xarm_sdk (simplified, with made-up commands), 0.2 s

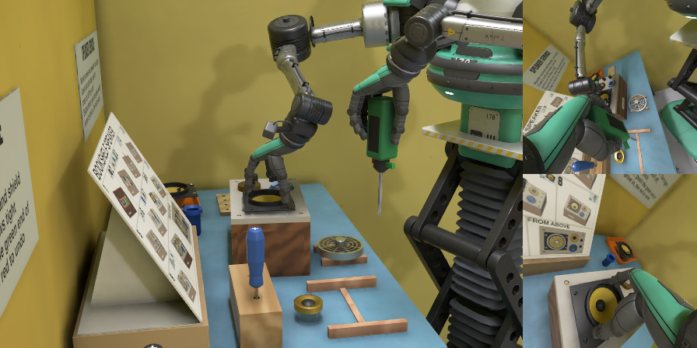R 430 -215 155, -1 -1 -100, 26 -96 1, 82, tips 16 -1 125, 23 96 126, 7 96 125, -10 43 56, -22 42 51. L 349 44 324, 0 1 -100, 0 100 1, 36, tips 16 -21 124, 22 -72 126, 5 -72 126, -12 -68 121, -28 -66 109. Base. Camera 1107 858 593, -50 -81 -30, -85 53 -2
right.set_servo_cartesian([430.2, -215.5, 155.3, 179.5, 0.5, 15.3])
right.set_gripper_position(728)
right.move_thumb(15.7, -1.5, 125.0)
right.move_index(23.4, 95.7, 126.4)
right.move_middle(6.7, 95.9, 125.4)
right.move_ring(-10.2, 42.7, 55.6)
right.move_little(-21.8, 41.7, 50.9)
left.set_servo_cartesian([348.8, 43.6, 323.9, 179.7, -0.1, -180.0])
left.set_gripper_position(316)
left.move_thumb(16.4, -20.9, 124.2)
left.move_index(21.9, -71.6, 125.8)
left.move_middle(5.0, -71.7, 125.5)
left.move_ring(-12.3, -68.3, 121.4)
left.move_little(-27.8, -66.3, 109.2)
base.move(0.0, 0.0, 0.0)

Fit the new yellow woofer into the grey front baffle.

right.set_servo_cartesian([429.5, -215.8, 151.0, 179.0, 0.5, 14.8])
right.set_gripper_position(595)
right.move_thumb(17.3, 31.2, 124.0)
right.move_index(21.6, 80.2, 127.6)
right.move_middle(7.1, 82.1, 124.7)
right.move_ring(-10.3, 42.9, 55.2)
right.move_little(-21.4, 41.5, 51.2)
left.set_servo_cartesian([348.3, 43.8, 325.0, 179.7, 0.0, -180.0])
left.set_gripper_position(181)
left.move_thumb(18.7, -59.0, 110.2)
left.move_index(20.6, -49.6, 119.4)
left.move_middle(4.3, -57.8, 120.6)
left.move_ring(-11.4, -62.5, 119.4)
left.move_little(-27.7, -66.2, 109.1)
base.move(0.0, -0.1, 0.0)
